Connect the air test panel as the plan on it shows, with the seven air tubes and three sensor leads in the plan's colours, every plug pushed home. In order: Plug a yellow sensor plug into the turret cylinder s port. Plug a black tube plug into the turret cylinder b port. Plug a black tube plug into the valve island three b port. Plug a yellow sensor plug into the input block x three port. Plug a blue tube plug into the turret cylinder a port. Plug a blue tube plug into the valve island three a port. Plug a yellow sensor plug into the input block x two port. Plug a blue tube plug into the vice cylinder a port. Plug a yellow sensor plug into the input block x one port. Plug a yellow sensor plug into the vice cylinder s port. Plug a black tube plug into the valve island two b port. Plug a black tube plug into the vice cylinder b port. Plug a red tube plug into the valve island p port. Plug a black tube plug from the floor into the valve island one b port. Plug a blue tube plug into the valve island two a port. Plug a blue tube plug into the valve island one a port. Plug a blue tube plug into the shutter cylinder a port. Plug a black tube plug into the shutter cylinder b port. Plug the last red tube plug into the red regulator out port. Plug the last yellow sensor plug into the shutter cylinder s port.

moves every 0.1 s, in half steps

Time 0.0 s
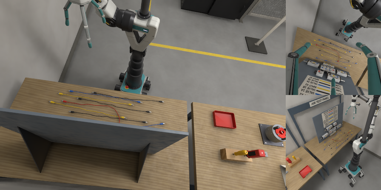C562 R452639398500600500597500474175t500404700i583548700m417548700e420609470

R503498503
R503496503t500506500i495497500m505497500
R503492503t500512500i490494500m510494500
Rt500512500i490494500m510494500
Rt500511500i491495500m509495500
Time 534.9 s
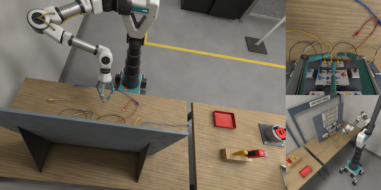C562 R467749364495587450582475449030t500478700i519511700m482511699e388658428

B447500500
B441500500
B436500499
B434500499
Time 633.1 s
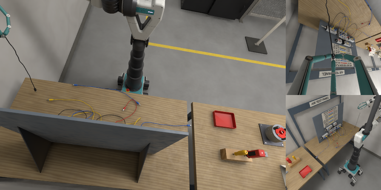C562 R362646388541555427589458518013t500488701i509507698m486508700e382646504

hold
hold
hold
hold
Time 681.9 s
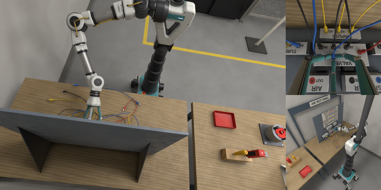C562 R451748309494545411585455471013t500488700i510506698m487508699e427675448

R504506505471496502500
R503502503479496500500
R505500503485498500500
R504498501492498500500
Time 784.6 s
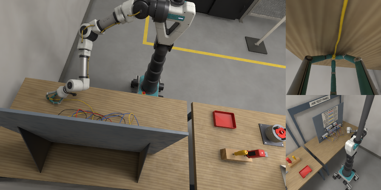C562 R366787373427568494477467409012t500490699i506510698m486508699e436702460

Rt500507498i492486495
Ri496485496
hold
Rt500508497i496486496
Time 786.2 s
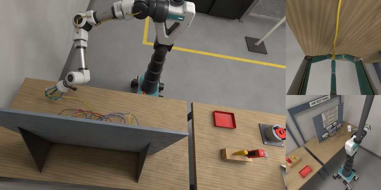C562 R371769373428568485486465408012t500489700i508508698m486508700e429688467

R566384492496466499500
R576390489498464499500
R585398484498460501500
R591406482500458500500
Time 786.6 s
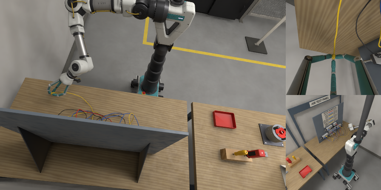C562 R384751369433567468507463407012t500489700i508508698m486508700e423665473

R595414481500456500500
R596416481500454500500
R596418481500454500500
R594418479498454501500
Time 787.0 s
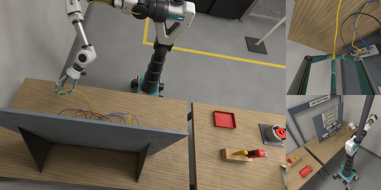C562 R401737364443567451531463413012t500489700i508508698m486508700e423642474

R595420477498456501500
R595422477498456501500
R601426473500456500500
R604434472500456500500
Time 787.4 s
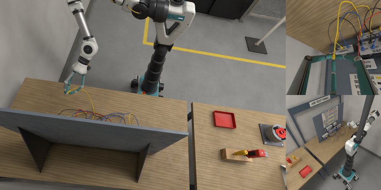C562 R418724359457566438553463424012t500489700i508508698m486508700e426626475

R609444467500460500500
R614454461500462500500
R617466458500466500500
R618474456499468498500
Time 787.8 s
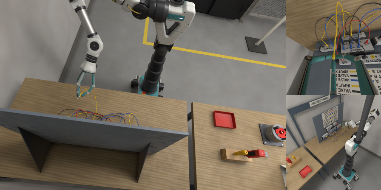C562 R436717353470566431567463436012t500489700i508508698m486508700e427622474

R618484454499472498500e490530463
R617492450499474498500
R604500448502478499500
R590504445502480499500e502514427
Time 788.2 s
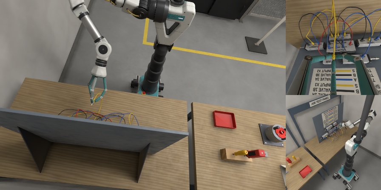C562 R457716343483567428577463448013t500489700i508508698m486508700e425627465

R578508438500482500500e513488413
R572516432500484500500
R564524426502486499500
R555528422502488499500
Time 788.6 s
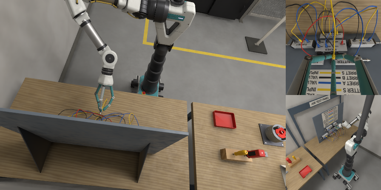C562 R469719331489567427581464454013t500489700i508508698m486508700e429623447

R543530423501490498500
R534530428
R523526441499496498500
R517518458500496500500
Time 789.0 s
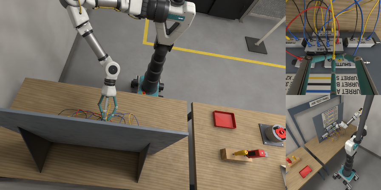C562 R475725318492568427582464457013t500489700i508508698m486508700e435623431

R509510474
hold
R503500497
hold
hold
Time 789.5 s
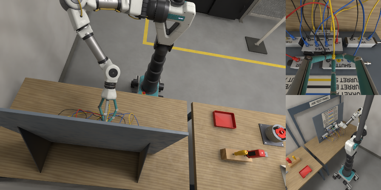C562 R475726316492568427583464458013t500489700i508508698m486508700e437623428

hold
hold
R516498491502498499500
R528500482506494498500
R533502470506494500500
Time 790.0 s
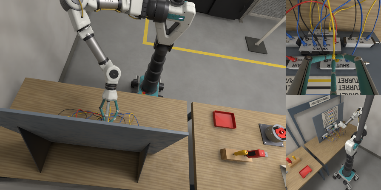C562 R478726314494569428584464459013t500489700i508508698m486508700e438623425

R529502469506494500500
R518500474
R509498479
R502496485
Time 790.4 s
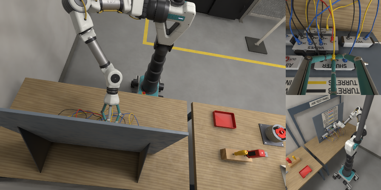C562 R481727309496571430584465459013t500489700i508508698m486508700e442620420

R501496487
R501494487
R503494489
R503494489
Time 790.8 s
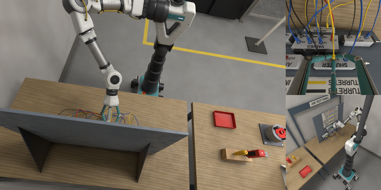C562 R480727307496571430584465459013t500489700i510507698m486508700e443620418

R503496489
hold
hold
R501496498
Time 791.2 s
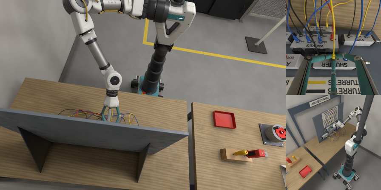C562 R481727306496571430584465459013t500489700i510506698m486508700e444620418

hold
hold
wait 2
R504500499494502502500
R502500501488502501500
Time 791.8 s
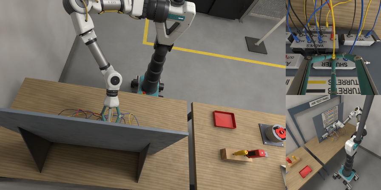C562 R481727306495570429584465459013t500488700i510506698m486508700e444620418

R503504503478504502500e468554518
R501504504470504502500e469564515
R502506506463506502500e474568510
R504506505459506503500e482562501
